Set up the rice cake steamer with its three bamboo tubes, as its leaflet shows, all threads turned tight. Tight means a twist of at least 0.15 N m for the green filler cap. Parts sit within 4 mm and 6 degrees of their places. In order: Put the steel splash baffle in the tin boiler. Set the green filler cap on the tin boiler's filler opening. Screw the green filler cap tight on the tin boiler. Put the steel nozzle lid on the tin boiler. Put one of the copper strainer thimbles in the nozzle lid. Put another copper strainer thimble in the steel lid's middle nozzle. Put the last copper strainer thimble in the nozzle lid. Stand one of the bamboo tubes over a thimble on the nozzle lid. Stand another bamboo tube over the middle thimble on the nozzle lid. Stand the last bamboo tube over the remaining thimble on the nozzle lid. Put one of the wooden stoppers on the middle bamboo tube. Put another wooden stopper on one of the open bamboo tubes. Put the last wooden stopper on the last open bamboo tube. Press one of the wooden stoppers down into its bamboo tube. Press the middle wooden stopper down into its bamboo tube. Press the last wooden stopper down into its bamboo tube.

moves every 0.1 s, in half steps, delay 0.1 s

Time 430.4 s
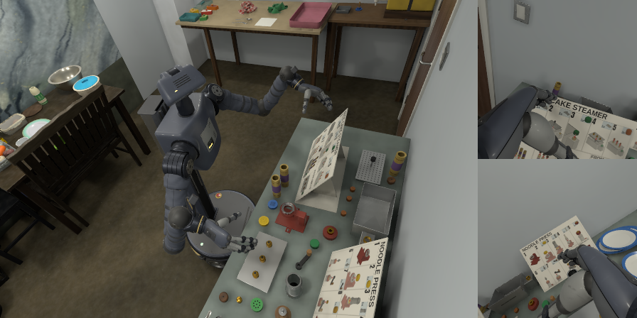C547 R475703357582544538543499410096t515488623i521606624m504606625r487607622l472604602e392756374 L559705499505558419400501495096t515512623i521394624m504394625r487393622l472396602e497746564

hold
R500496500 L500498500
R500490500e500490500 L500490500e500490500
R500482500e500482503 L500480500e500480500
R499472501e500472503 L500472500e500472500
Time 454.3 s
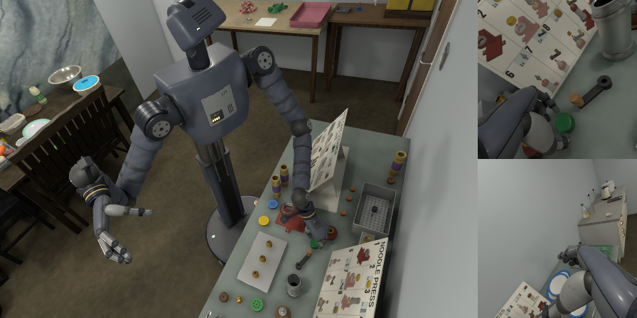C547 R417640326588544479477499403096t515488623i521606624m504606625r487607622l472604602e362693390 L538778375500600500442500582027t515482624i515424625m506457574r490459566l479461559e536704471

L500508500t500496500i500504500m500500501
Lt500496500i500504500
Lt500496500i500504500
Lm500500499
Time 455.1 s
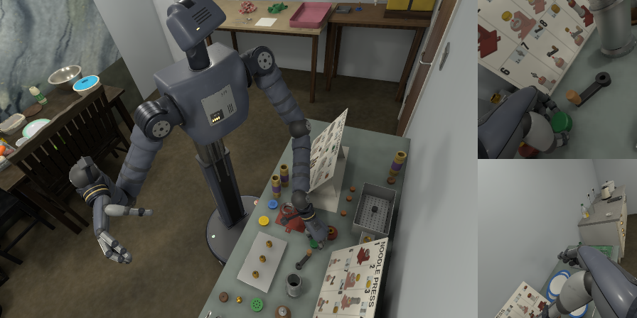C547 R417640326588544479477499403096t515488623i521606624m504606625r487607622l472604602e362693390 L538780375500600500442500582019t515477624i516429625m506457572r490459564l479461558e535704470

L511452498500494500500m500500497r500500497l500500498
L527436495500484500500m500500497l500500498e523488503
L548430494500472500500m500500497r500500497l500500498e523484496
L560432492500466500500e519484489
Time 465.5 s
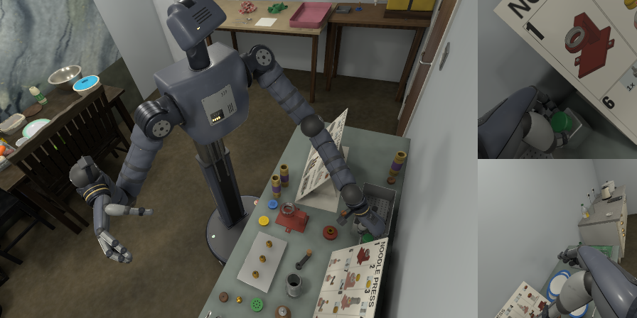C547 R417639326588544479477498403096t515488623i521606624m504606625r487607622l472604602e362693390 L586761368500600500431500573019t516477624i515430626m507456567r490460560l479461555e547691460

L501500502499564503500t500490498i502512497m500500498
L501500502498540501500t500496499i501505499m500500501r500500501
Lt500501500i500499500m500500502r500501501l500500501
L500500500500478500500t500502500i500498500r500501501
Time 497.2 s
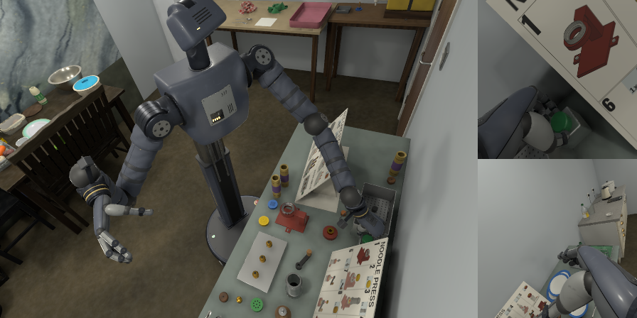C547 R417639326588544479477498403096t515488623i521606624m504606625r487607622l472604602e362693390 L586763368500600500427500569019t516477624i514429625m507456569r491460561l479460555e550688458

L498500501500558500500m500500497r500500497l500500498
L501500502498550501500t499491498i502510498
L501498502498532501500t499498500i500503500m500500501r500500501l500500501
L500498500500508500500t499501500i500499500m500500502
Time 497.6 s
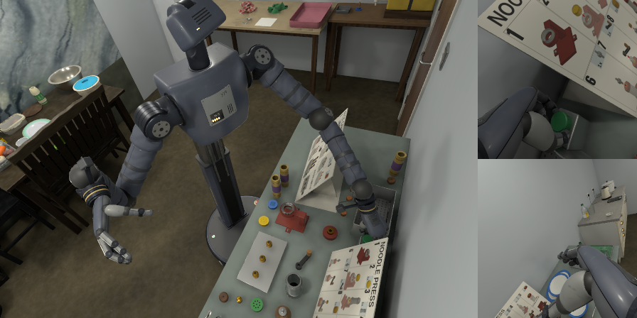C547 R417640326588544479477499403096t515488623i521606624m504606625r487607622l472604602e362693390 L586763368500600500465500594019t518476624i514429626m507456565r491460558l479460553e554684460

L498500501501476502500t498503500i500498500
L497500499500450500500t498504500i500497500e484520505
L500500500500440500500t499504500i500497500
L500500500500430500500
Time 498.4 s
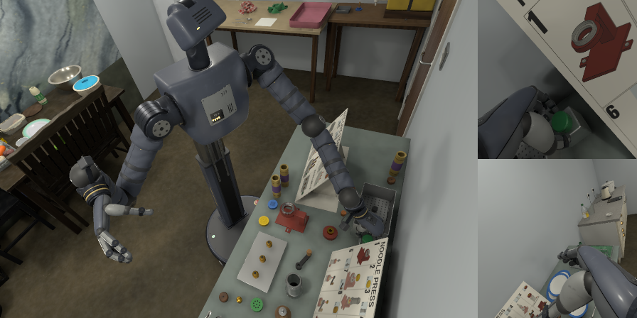C547 R417640326587544479477498403096t515488623i521606624m504606625r487607622l472604602e362693390 L586763368499600499411500545027t516482624i514424626m507456570r491460562l479460555e545689454

L496498500502462499500
Li500507500
Lt500496500i500502499
L501500502t500498500i501506499
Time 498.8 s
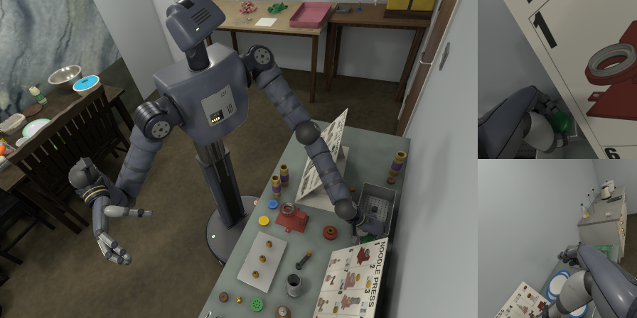C547 R417640325588544479477499403096t515488623i521606624m504606625r487607622l472604602e362693390 L586763367500600500401500511021t515478624i515428626m506456574r490460566l478461559e539686443

Lt500493499i501510498m500500498r500499498l501499498
Lt500488497i501515497m500500497r500500497
L500500500500508500500t501482495i502519495m500500497l501500497
L498500501500522500500t501480495i503520494m500500497r500500497l501500497
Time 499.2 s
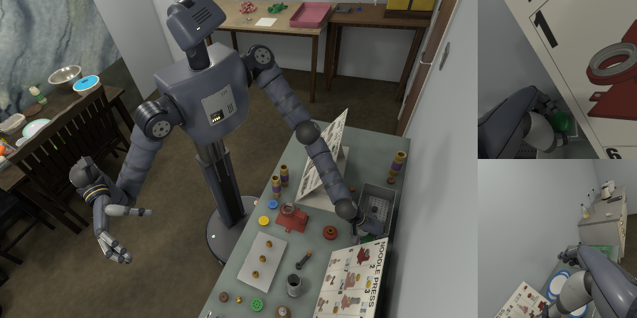C547 R417640326588544479477499403096t515488623i521606624m504606625r487607622l472604602e362693390 L586763368500600500401500511020t516478625i515430626m506456573r490460565l479460558e539686443

L498500501500532500500t501479495i503522494m500500497r500500497
L500500500500536500500t499480495m500500497r500500497l500500498
L500500500498536501500m500500497r500500497l500500498
L499500498498536501500
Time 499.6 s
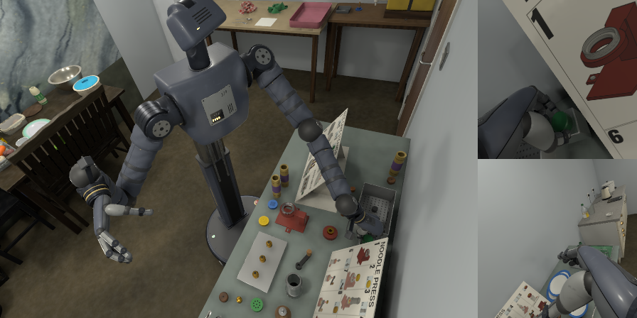C547 R417639326588544479477498403096t515488623i521606624m504606625r487607622l472604602e362693390 L586763368500600501405500532018t519476624i514430626m506456569r490460561l479460555e542688450

L499502498500536500500t495480494i504522493m500500497r500499497l500499498
L499502498500538500500
L500502500498538501500t494480494m500500497r500499498l500499498e524496525
L500502500498536501500
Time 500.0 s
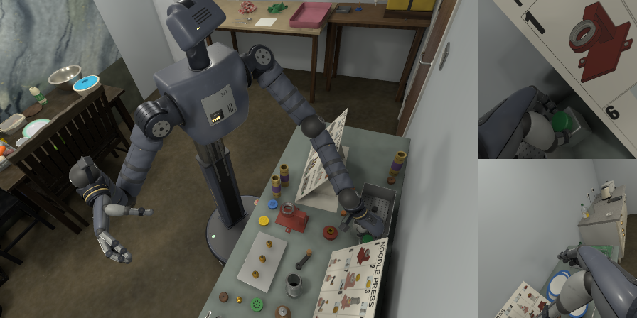C547 R417640326588544479477498403096t515488623i521606624m504606625r487607622l472604602e362693390 L586763368500600500417500556018t520476624i514430626m506456566r490459558l478460553e547689456

L500502500500530500500
L500502500500516500500t492481494i504523493m500499499r500499499l500499499
hold
Lt490481494r500499499
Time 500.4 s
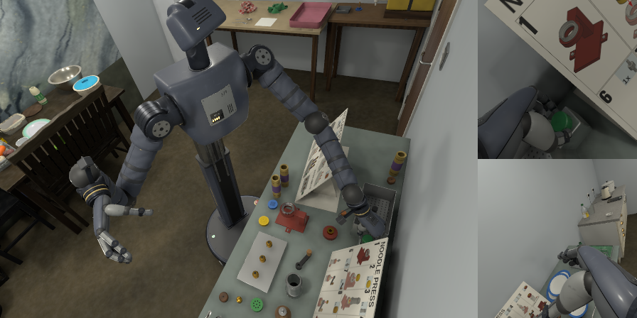C547 R417640326588544479477499403096t515488623i521606624m504606625r487607622l472604602e362693390 L586763368500600500429500571018t521476624i514430626m506456564r490459557l478459551e550688459

hold
L500500500500508500500
L500500500500522500500
L500502500500526500500t489481495r499499500
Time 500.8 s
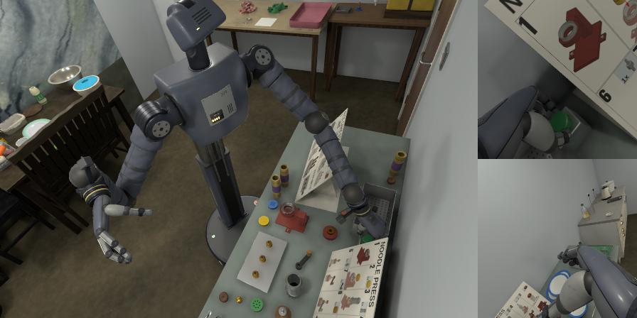C547 R417640326588544479477499403096t515488623i521606624m504606625r487607622l472604602e362693390 L586763368500600500432500573019t520476624i514430625m506455563r490458556l478458551e550688459

hold
hold
hold
L498502501500516500500t488481494
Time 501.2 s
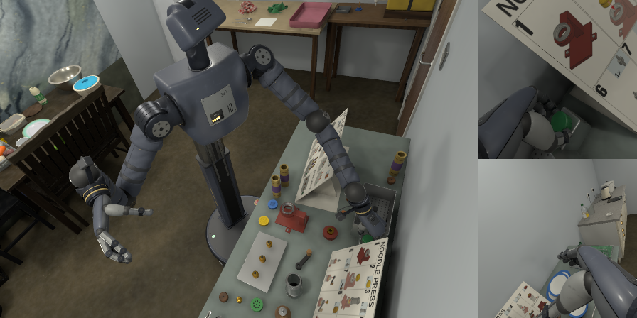C547 R417640326588544479477498403096t515488623i521606624m504606625r487607622l472604602e362693390 L586763367500600500438500579019t520476624i514430625m506455563r490457556l478458551e551688460

L498502501500528500500
L501502502500522500500
hold
hold
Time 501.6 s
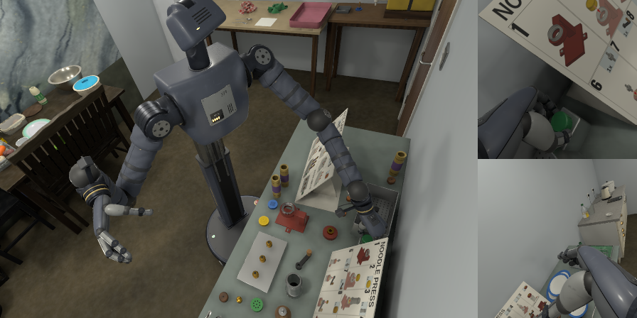C547 R417639326588544479477498403096t515488623i521606624m504606625r487607622l472604602e362693390 L586763368500600500448500586019t520476624i514430625m506455563r490457556l478458551e553687461

hold
L500500500t493490498i502512498
L500498500t500499500i500499500
Lt500501500i500499500
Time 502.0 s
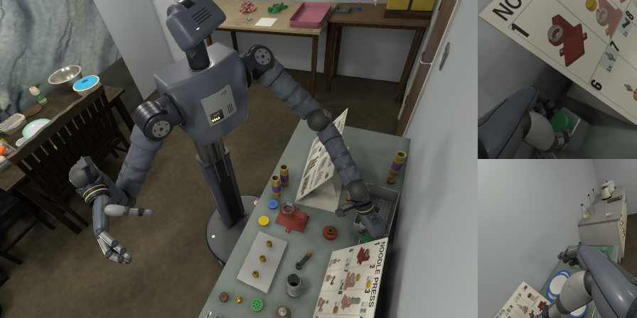C547 R417640326588544479477499403096t515488623i521606624m504606625r487607622l472604602e362693390 L586763368500600500448500586019t521477624i514430626m506455563r490457556l478458551e553687461

Lt499503500i500497500
Lt498504500i500497500
Lt497508500i500492500m500501503r500501502l500501501
Lt496506500m500500506r500501504l501503503
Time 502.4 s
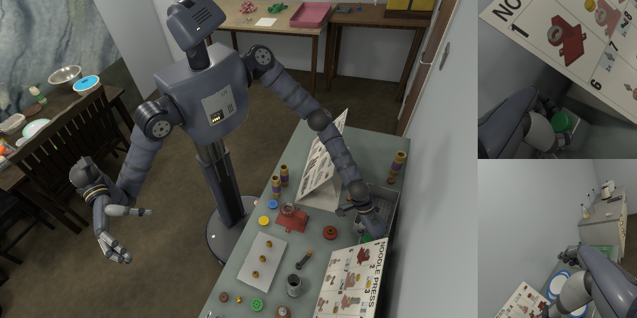C547 R417640326588544479477499403096t515488623i521606624m504606625r487607622l472604602e362693390 L586763368500600500449500586025t520480624i514426626m506455563r490457556l478458551e553687461

Lt496504500i501496500m500500506l500501504
Lt497501500m500500506r500501506l501501503
Rr500499500 Lt498500500m500501505l501500505
Ri501500500m501500500r500482501l500495503 Lm500501504r500501505
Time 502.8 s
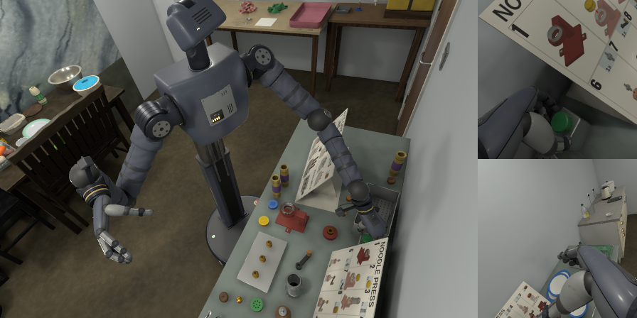C547 R417640326588544479477498403096t515488623i521606624m504606625r487607622l472604602e362693390 L586763368500600500449500586032t516486624i515421626m506456571r490459562l478460555e553687461

Ri502500500r501452490l503467506 Lr500500502l500500504
Ri502500500m502500500r502438461l507440489 Lr500500502l500500502
Rr502457449l507443460
Rr501483462l502471455
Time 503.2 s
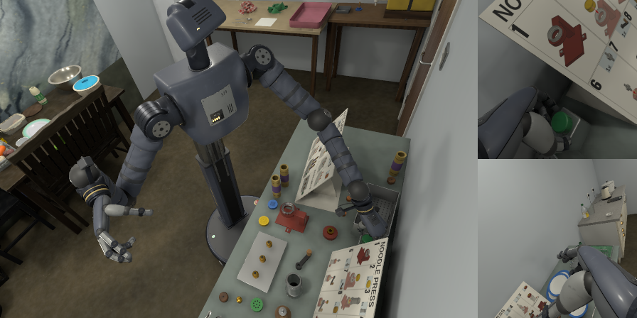C547 R417640326588544479477499403096t515488623i523605624m506606625r489547597l477555601e362693390 L586763368500600500449500586032t516485624i515421626m506457574r490459566l478461559e553687461

Rr501498481
Rl500501489
R501502502t500503501i500494501m500497500r500500495l501500495 L500496500
R508512505498492504500t500511501i500485501m500488500l501500497 L500478504
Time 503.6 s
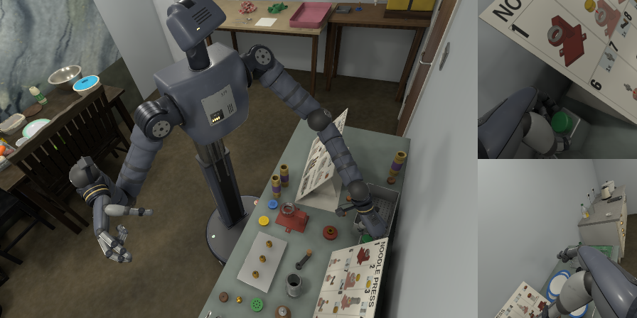C547 R417640326588544479477499403096t515488623i523606624m506606625r490540569l478539562e362693390 L586763368500600500449500586032t516485624i515421626m506457574r490459566l478461559e553687461

R516524507496484509500t500511501i501486501m500488500r500500499 L500454512502502499500
R525538511496478512500t500512500i501489500m500488500 L499436533502504496500
R533546515493472516500t500511500i500489500m500488500 L497426553503508493500e546480577
R534550517491468517500t500513500i500489500m500488500 L497426569505510492500e547474586
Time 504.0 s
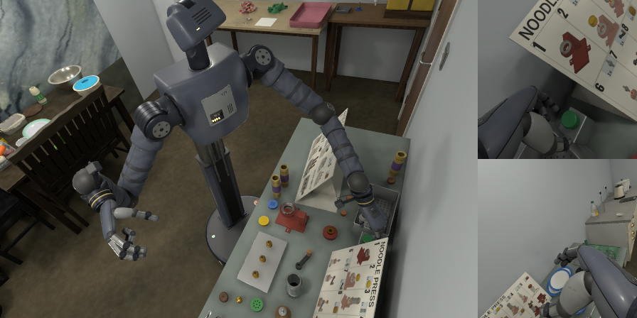C547 R421647328586549489491494401074t515502624i524588626m506592625r490540566l479539560e363695392 L586752372503600501451501587032t516485624i515421626m506457574r490459566l478461559e558685468

R534552517491468517500t500513500i500489500m500488500 L496428575505510492500e542470585
R535552516493468516500t500511500i500494500m500488500 L496430575507512491500
R534552514493468516500t500509500i500495500m500495500 L495430573505512490500
R534552514491468517500t500502500i500496500m500495500 L493432574504510491500
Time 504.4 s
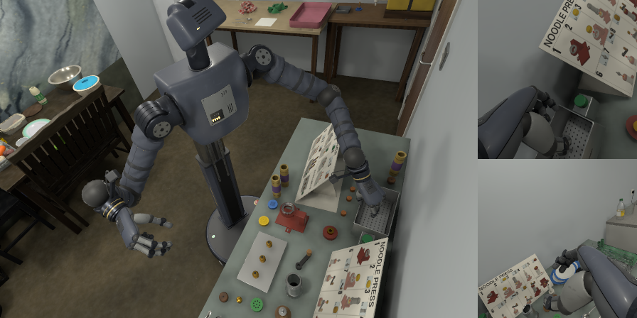C547 R429658332580560507517489402046t515516624i524576626m506576625r490540566l479539560e363697396 L586736388510599503459501591032t515485624i515421626m506457574r490459566l478461559e567679487

R535552516492470519500t500503500 L494432576505510492500
R535550516492470519500i500498500 L497432576507512491500
R536550518491468517500t500510499i499494499m500495499r500500498l500500498 L497432576507512491500
R536552518493468516500t500501500i500500499m500499500r500500499l501500500 L496436570505510492500
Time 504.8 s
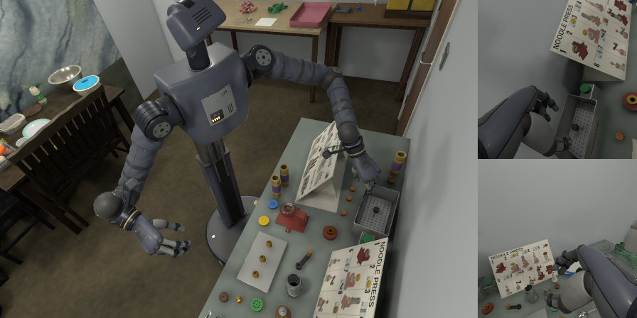C547 R436670336568571520541487410038t515520624i524573626m506573625r490540566l479539560e363696396 L585721405518598505467501594032t515485624i515421626m506457574r490459566l478461559e572669504

R535552516493468516500i500501500r500500501 L497438565504510491500
R537552515491470517500r500500501l500500501 L497442565504510491500
R537552515491470517500 L496442563503508493500
R536550518491468517500 L498442562503508493500
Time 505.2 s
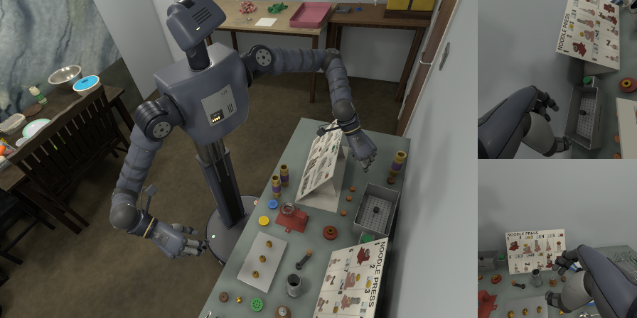C547 R444682340552580531563489423037t515521624i524573625m506572625r490540566l479539560e362695394 L584707420526596506473501596032t515485624i515421626m506457574r490459566l478461559e573657519

R538550517491468517500 L498444562502510492500
R539546519491470517500 L498444562502510492500
R541542522490470515500 L496442563502508492500
R545536524489468513500 L496442563502508492500
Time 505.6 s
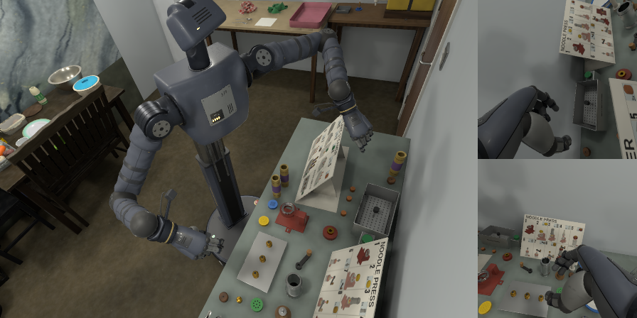C547 R452693344533588536581494441037t515521624i524573625m506572625r490540566l478539560e363692387 L584695433532594505480501598032t515485624i515421626m506457574r490459566l478461559e570643533

R548530525488468512500e533500466 L496442563502508492500
R550524526485468509500e539504467 L497444560502508492500
R552518529485468509500e541504468 L497446560503508493500
R555510530485468507500 L498452550503508493500e444442547
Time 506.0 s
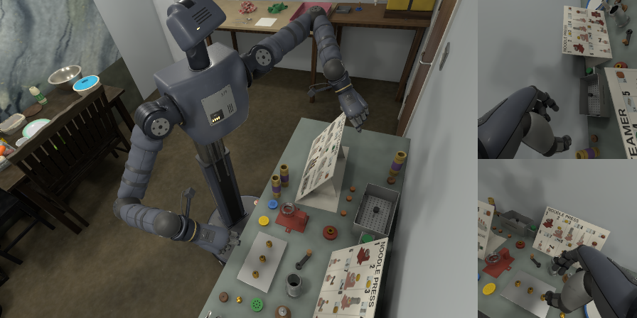C547 R462700350516593533593497464037t515521624i524573625m506572625r490540566l478539560e370692380 L583682447539592504487501599032t515485624i515421626m506457574r490459566l478461559e560624546

R556506532484468505500 L499464538501506495500
R554508531483468503500 L499482522
R549512527484468500500
R542522524483468499500
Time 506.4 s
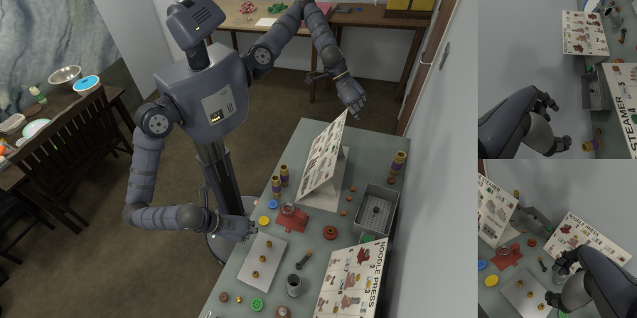C547 R474702357505597523599498488037t515521624i524573625m506572625r490540566l478539560e381692373 L582675454542591504490500600032t515485624i515421626m506457574r490459566l478461559e550614554

R533530520484468496500 L502500499
R524538516484468496500
R517546513484468493500
R511554510483468491500
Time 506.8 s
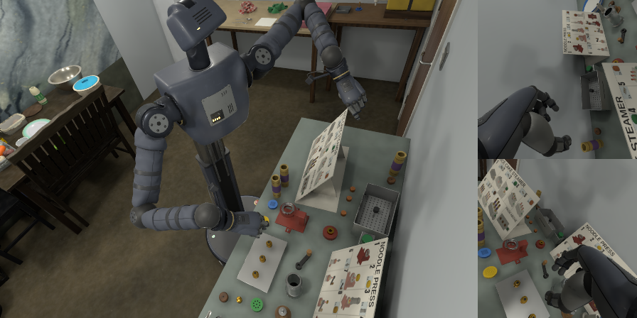C547 R480710360503599512599496514037t515521624i524573625m506572625r490540566l478539560e387694372 L583675454542591504490500600032t515485624i515421626m506457574r490459566l478461559e550614554

R507560508485468490500
R502566503485468490500
R499568503485468490500
R497568502485468490500
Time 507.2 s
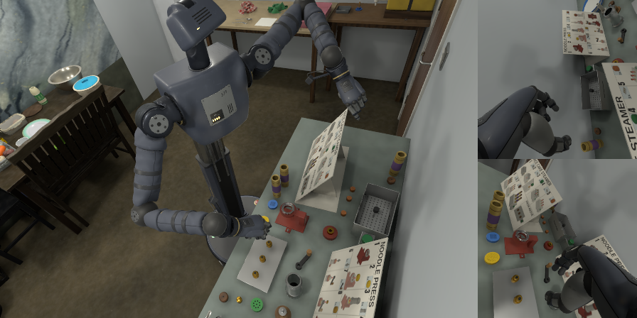C547 R482724361508600501592492538037t515521624i524573625m506572625r490540566l478539560e386696375 L583675454542591504490500599032t515485624i515421626m506457574r490459566l478461559e550614554

R497568502484468489500
R497570502484468489500
R498568501484468489500
R498568501485468490500
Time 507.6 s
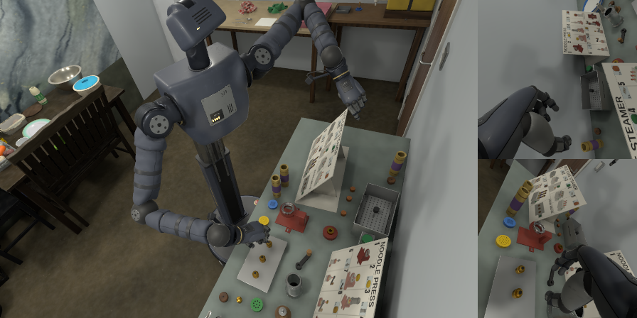C547 R482739361517598492579491560037t515521624i524573625m506572625r490540566l478539560e384698378 L583675454542591504490500599032t515485624i515421626m506457574r490459566l478461559e550614554

R498570501485468490500e509514515
R498568501485468490500
R498568501484468489500
R498568501484470489500
